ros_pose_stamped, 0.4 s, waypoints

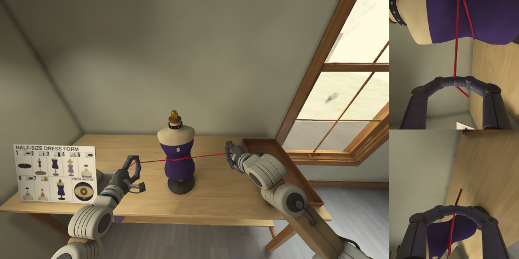R 496 -140 301, 81 16 -56, -53 -18 -83, 0, tips 0 -5 132, 0 7 133. L 465 227 291, 98 -11 -17, -17 -2 -99, 0, tips 0 6 129, 0 -4 130. Base. Camera 104 0 704, 81 0 -58, 0 -100 0
right_pose: {position: {x: 0.4964, y: -0.1399, z: 0.3008}, orientation: {x: -0.702, y: 0.536, z: -0.313, w: 0.350}}
right_gripper: {position: 0.0000}
right_thumb: {thumb_x: 0.0000, thumb_y: -0.0045, thumb_z: 0.1317}
right_index: {index_x: 0.0000, index_y: 0.0073, index_z: 0.1330}
left_pose: {position: {x: 0.4648, y: 0.2272, z: 0.2909}, orientation: {x: -0.520, y: 0.559, z: -0.491, w: 0.420}}
left_gripper: {position: 0.0000}
left_thumb: {thumb_x: 0.0000, thumb_y: 0.0057, thumb_z: 0.1290}
left_index: {index_x: 0.0000, index_y: -0.0041, index_z: 0.1303}
base: {forward: 0.0000, left: 0.0000, turn_left: 0.000}

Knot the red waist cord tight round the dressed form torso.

right_pose: {position: {x: 0.4990, y: -0.1618, z: 0.3002}, orientation: {x: -0.689, y: 0.544, z: -0.324, w: 0.353}}
right_thumb: {thumb_x: 0.0000, thumb_y: 0.0155, thumb_z: 0.1139}
right_index: {index_x: 0.0000, index_y: -0.0244, index_z: 0.1041}
left_pose: {position: {x: 0.4651, y: 0.2174, z: 0.2912}, orientation: {x: -0.515, y: 0.564, z: -0.491, w: 0.418}}
left_thumb: {thumb_x: 0.0000, thumb_y: -0.0118, thumb_z: 0.1150}
left_index: {index_x: 0.0000, index_y: 0.0233, index_z: 0.1071}
base: {forward: 0.0000, left: -0.0001, turn_left: 0.000}
